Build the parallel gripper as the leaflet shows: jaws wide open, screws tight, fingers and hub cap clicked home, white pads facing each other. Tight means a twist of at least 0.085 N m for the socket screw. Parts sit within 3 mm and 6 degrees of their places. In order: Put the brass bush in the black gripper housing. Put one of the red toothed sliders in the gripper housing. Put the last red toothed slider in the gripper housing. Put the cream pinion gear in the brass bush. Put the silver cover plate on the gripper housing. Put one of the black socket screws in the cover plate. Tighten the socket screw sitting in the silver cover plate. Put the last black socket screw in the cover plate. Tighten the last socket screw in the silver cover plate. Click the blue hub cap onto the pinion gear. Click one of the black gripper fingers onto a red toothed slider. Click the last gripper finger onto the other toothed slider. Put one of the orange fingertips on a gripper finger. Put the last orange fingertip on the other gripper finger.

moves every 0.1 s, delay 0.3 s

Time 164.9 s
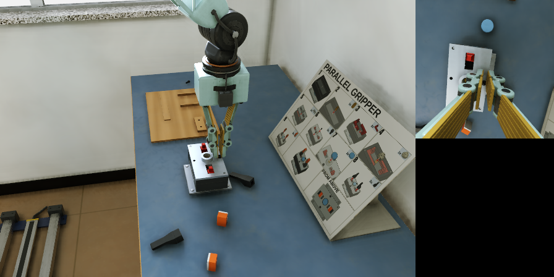C537 R505656443500600500599500516007e427494402

R503500498500536499500
R503500498500536499500
R503500497499535500500
R502500497499535500500
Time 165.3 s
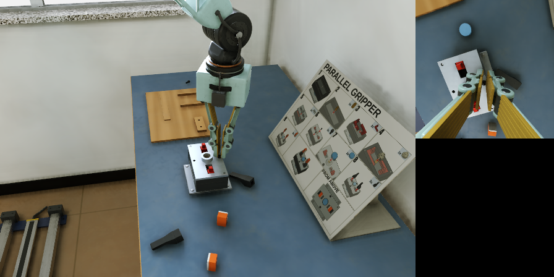C537 R507656443500600500592501461007e428495401

R502500497499536500500
R501500497500536499500
R501500496500535500500
R500500496499535500500
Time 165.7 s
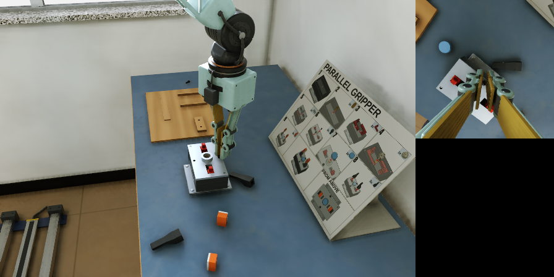C537 R508656442500600500557500418007e429495401

R500500496499536501500
R499500496499536500500
R499500496500536500500
R499501497500534500500
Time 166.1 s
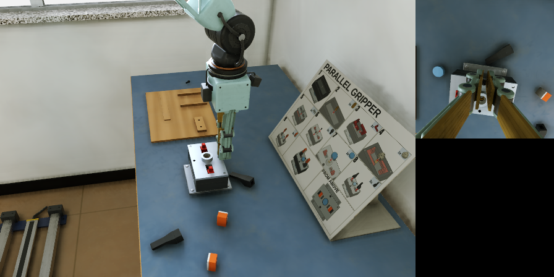C537 R509656440500600500506500400007e429495400

R500501498499521501500
hold
hold
hold
